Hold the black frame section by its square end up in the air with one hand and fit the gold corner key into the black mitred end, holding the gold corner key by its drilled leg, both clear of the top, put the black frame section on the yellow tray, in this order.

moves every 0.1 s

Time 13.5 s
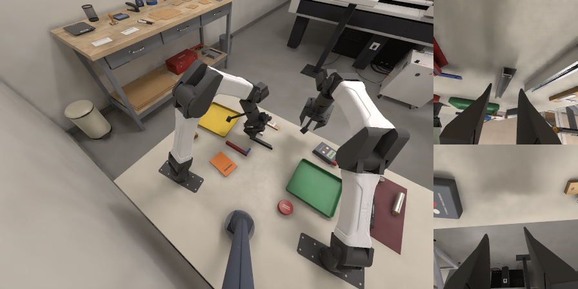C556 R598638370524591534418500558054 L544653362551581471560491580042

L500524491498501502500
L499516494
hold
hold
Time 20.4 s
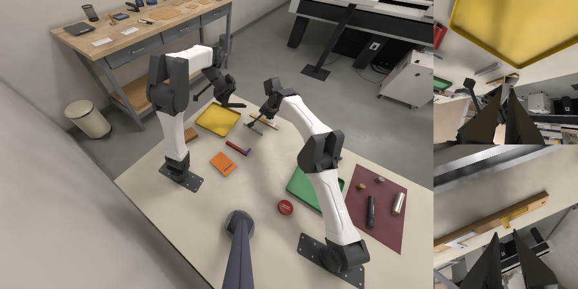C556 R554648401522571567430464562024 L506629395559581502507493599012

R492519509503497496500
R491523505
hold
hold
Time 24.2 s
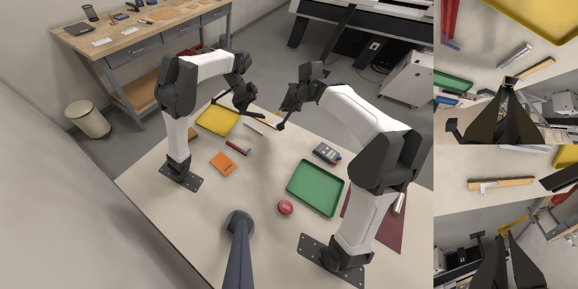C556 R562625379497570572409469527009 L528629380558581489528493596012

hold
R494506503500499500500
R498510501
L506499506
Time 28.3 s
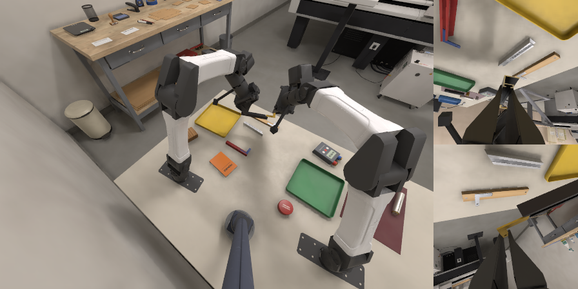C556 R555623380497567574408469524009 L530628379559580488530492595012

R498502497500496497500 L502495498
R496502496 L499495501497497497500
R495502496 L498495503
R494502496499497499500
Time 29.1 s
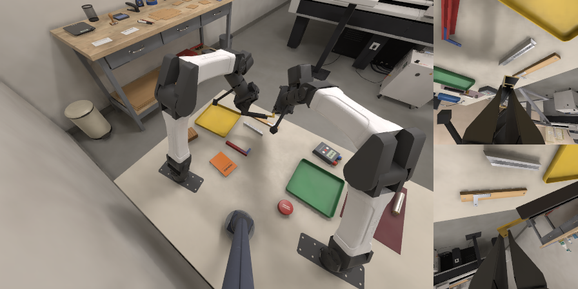C556 R554622380495567574408468523009 L530628379560579488528494596012

R489501496498500506500 L503494499498499497500
R491501496
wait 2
R489505494497500503500 L505497498500500498500
R487510493496501502500 L508499495501501500500
R484512492496502502500 L510500493501502500500
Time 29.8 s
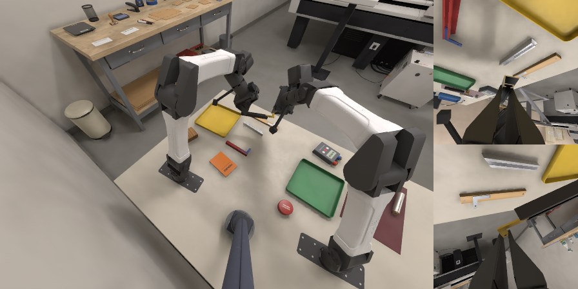C556 R554623379495568573409467524009 L530628378560579487529494596012

R479514491495501503500 L511501493
R476514492 L512501492500502499500
R476514493496500504500 L512500492
R479514494
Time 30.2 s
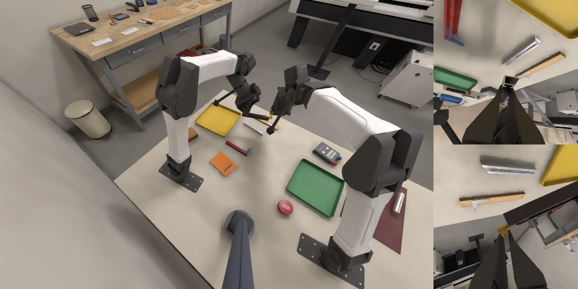C556 R551623378496569573409467526009 L531628377559580486531494595012

R482513495 L509500496
L508500497500501498500
hold
hold
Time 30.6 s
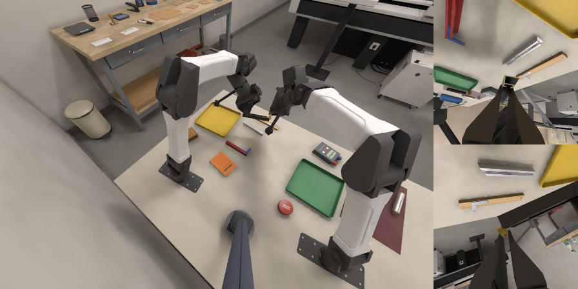C556 R550623378496569572409467527009 L532628376559580486530494595012

hold
R482507496498498505500 L511496496501502497500
R478501496499498506500 L513494494501503496500
R475500496500498506500 L516492493501504495500
R472499497500497507500 L517491493501504493500
R469497497501496509500 L519489493500505492500
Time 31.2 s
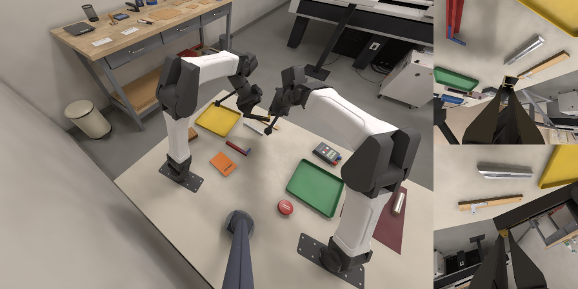C556 R549623377496569572410467527009 L533628375559580485532494595012

R466495498501495510500 L521488493500505491500
L522487493500505490500
R467495498
R467495498
hold
hold
R483497498501497505500 L511492497500503495500
R497499498500499501500 L502495500501500498500
R503500498499500499500 L498497502501499500500
R506501497499501498500 L496498503501499501500
L496498503
hold
R501501497499500499500 L499497501
R499500497500499500500 L501497500501500500500
R498500497
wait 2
R499500498500500500514
hold
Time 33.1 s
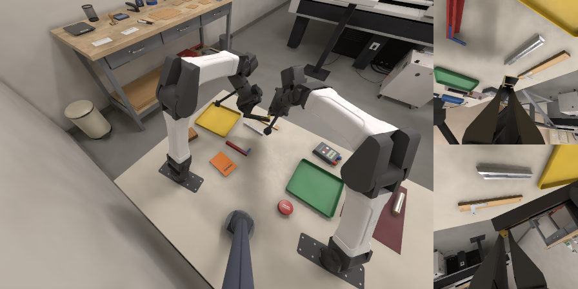C556 R549623377497569572410467527011 L532628375558580485531495595012

hold
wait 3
R497484490500497500500
R497471482500495500507
R509467475499495500500
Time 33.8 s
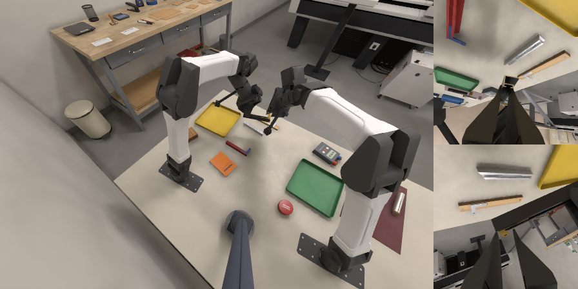C556 R549623377496570572410467527025 L532628375558580485531495595012

R523465471499497499513 L498497503501500500500
R534464471500499500500 L490501510501503500500
R539471473500501499500 L479505519501506501500
R534484479 L465510530
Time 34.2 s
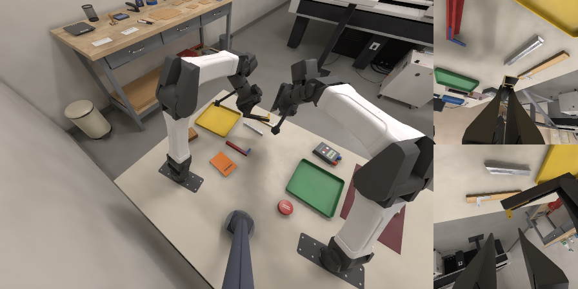C556 R555614371496569573410466526038 L531629376558580485532494594012

L454513540501505502500
R508502487497498499500 L447516542501504501500
L444517540
L443515536501504499500
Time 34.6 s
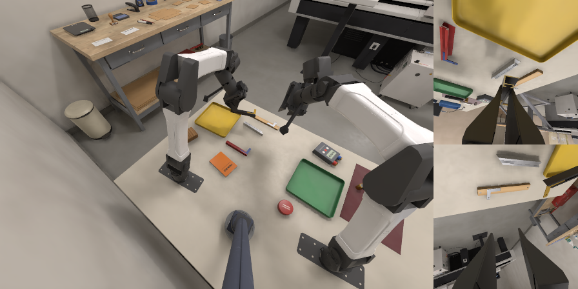C556 R560613370498569572410468528038 L515633389555582487531494595012

L442513535502503498500
L446513537504502497500
L451514538506500496500
L462522529504500496500
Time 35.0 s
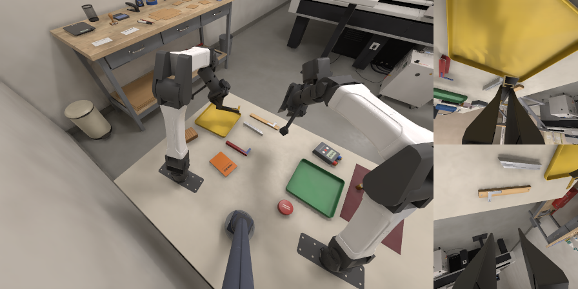C556 R560614369497570572410468528038 L497638399555583490529492595012

L473530517501500496500
L485533506498501497500
L494534496496502497500
L500528493
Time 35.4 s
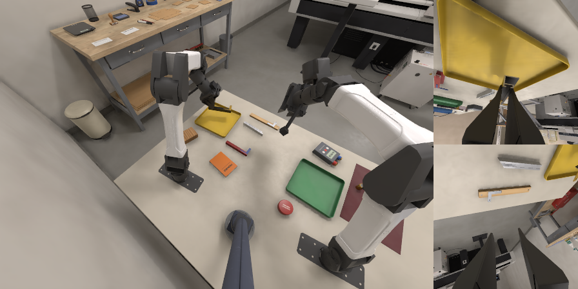C556 R560614369497570572410468528038 L489645403556583492527492596012

hold
hold
L504507501
L504508501
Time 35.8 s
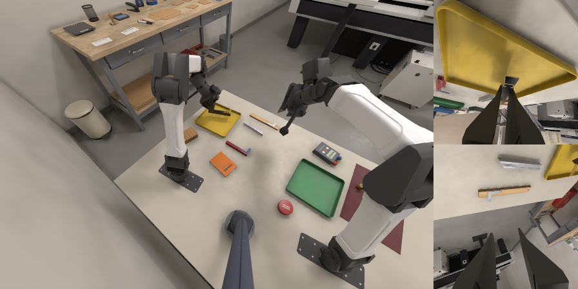C556 R560614369497570572410468528038 L489648402556582490528493596012

L503513502500501498500
L502520503501501498500
L501526501500502498500
L500530497499502498500
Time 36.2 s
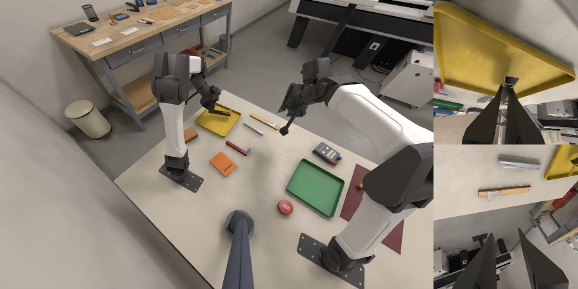C556 R560614369497570572410468528038 L489650403556582491528492596012

L499529495498502498500
L499524495498501498500
L500517497498501498500
hold
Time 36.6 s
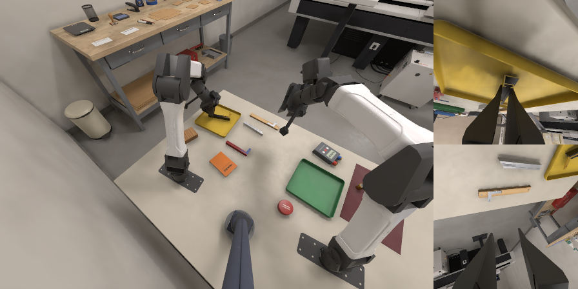C556 R560614369497570572410468528038 L489655401556582488529494596012

hold
L501508500499500498522
hold
hold
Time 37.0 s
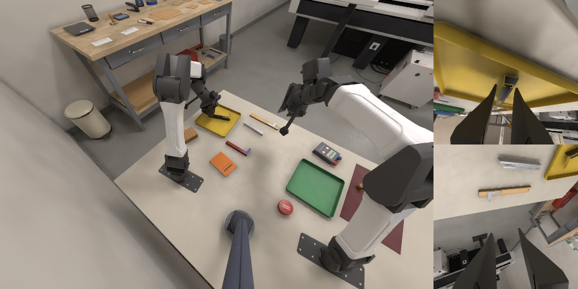C556 R560614369497570572410468528038 L489655401556582489529494596034

hold
L500505498
L497490494498501499500
L492472490497502500504
L488459490497502501500
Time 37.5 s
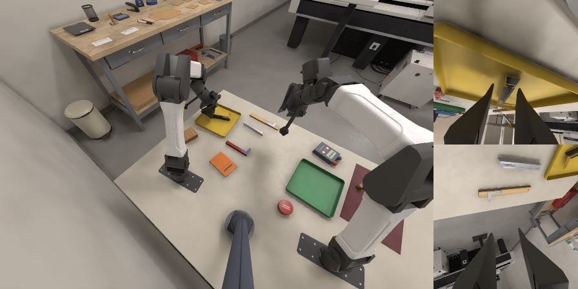C556 R560614369497570572410468528038 L488654400555582486529496596038

L486447495499502501510
L485442502503501501500
L484442504504501501506
L484448506505500501500
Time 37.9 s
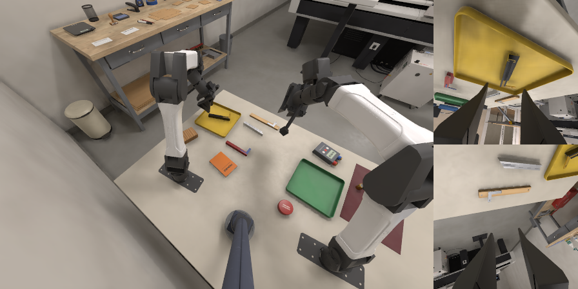C556 R560614369497570572410468528038 L485641401556582488529495596052

L486455508506500501500
L488466506
hold
hold
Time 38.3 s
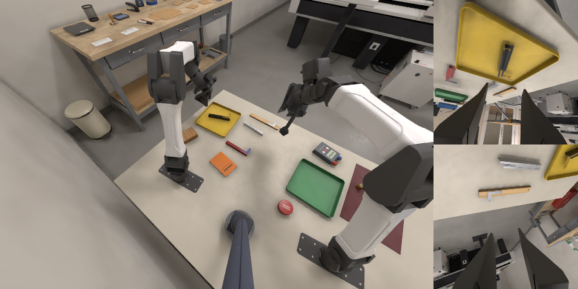C556 R560614369497570572410468528038 L483634403556582490528493596052

hold
hold
hold
hold
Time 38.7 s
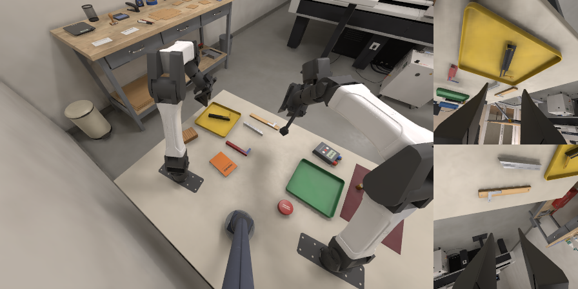C556 R560614369497570572410468528038 L483634402556582489529494596052

hold
hold
hold
hold
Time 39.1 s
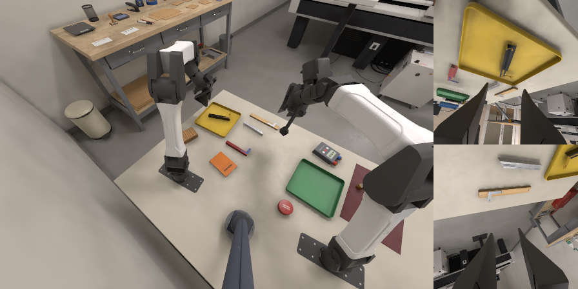C556 R560614369497570571410468528038 L483634402556582489529494596052

hold
hold
hold
hold
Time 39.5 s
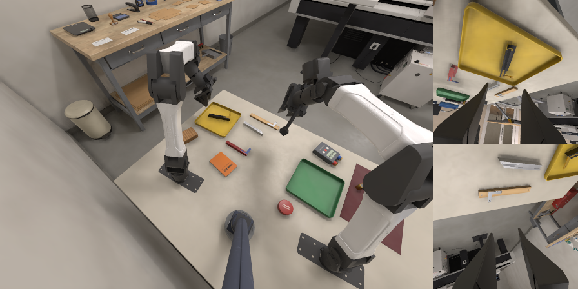C556 R560614369497570571410468528038 L483634402556582489529494596052

done
